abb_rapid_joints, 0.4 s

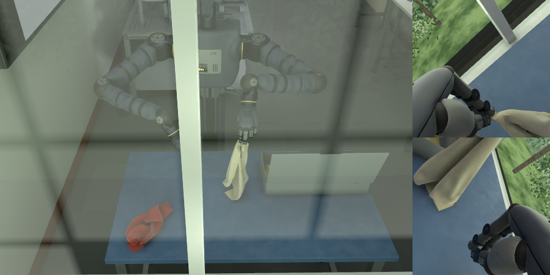R joints 73 41 -89 105 67 -43 4, 530 -56 162, 13 1 -99, 45 89 7, 0, tips 17 44 123, 25 52 126, 5 49 124, -10 41 61, -21 40 55. L joints 79 46 -72 117 54 -86 63, 537 154 291, 0 0 -100, -100 6 0, 0, tips 12 -40 125, 24 -46 124, 6 -51 126, -10 -43 56, -22 -41 51. Torso joints 761. Base. Camera 1820 89 1272, -80 -5 -60, -5 100 -2
T_ROB_R: MoveAbsJ [73.3,41.2,-88.6,105.1,66.7,-43.4,3.8], vmax, fine, tool0;
T_ROB_R: g_MoveTo 0.0;
T_ROB_R: Set_thumb [16.5,44.1,123.2];
T_ROB_R: Set_index [25.0,52.0,126.3];
T_ROB_R: Set_middle [5.4,48.8,124.3];
T_ROB_R: Set_ring [-9.7,41.4,60.9];
T_ROB_R: Set_little [-21.0,39.7,55.0];
T_ROB_L: MoveAbsJ [78.8,46.4,-71.9,117.1,54.3,-86.2,63.4], vmax, fine, tool0;
T_ROB_L: g_MoveTo 0.0;
T_ROB_L: Set_thumb [12.5,-40.1,124.7];
T_ROB_L: Set_index [24.3,-45.9,124.3];
T_ROB_L: Set_middle [6.2,-51.2,125.5];
T_ROB_L: Set_ring [-10.0,-42.7,55.7];
T_ROB_L: Set_little [-21.6,-41.4,50.7];
Set_torso [761.4];
Set_base [0.0,0.0,0.0];

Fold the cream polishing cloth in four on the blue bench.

T_ROB_R: MoveAbsJ [73.0,41.3,-88.7,104.9,72.0,-46.9,5.3], vmax, fine, tool0;
T_ROB_R: Set_thumb [15.8,46.4,122.3];
T_ROB_R: Set_index [24.0,50.1,125.4];
T_ROB_R: Set_middle [5.4,48.8,124.7];
T_ROB_R: Set_ring [-9.9,41.7,60.9];
T_ROB_R: Set_little [-21.4,40.1,55.4];
T_ROB_L: Set_thumb [18.8,-70.8,110.3];
T_ROB_L: Set_index [18.7,-34.3,118.4];
T_ROB_L: Set_middle [4.8,-36.8,117.0];
T_ROB_L: Set_ring [-10.0,-42.6,55.8];
T_ROB_L: Set_little [-20.9,-40.6,51.5];
Set_base [-0.1,0.0,0.0];
